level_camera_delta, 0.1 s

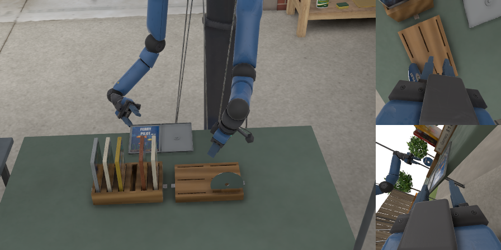R -271 1299 1662, 50 0 -87, -53 79 -31, 52. L 71 1157 1287, -35 93 10, 46 8 88, 26. Base. Camera 1303, -1 63 78, 100 2 0

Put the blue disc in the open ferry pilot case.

L537491465504482505503 B500500500
